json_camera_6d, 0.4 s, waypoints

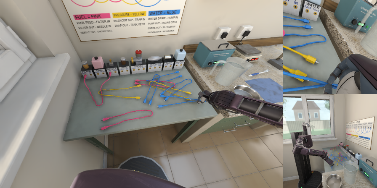R 340 39 612, -21 50 84, 51 -68 53, 0, tips 15 32 91, 16 45 92, 5 38 53, -9 37 46, -19 36 43. Base. Head 14 52. Camera 534, 0 -62 -79
{"arm": {"position": [0.340, 0.039, 0.612], "rotation": [-0.836, -0.536, 0.113, 0.506, -0.677, 0.534], "gripper": 0.000, "thumb": [0.015, 0.032, 0.091], "index": [0.016, 0.045, 0.092], "middle": [0.005, 0.038, 0.053], "ring": [-0.009, 0.037, 0.046], "little": [-0.019, 0.036, 0.043]}, "base": [0.000, 0.000, 0.000], "head": [0.252, 0.907]}

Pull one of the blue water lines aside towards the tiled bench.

{"arm": {"position": [0.340, 0.039, 0.612], "rotation": [-0.836, -0.537, 0.113, 0.507, -0.677, 0.533], "gripper": 0.000, "thumb": [0.016, 0.044, 0.085], "index": [0.019, 0.033, 0.084], "middle": [0.005, 0.038, 0.053], "ring": [-0.009, 0.037, 0.047], "little": [-0.018, 0.036, 0.042]}, "base": [0.000, 0.000, 0.000], "head": [0.251, 0.907]}
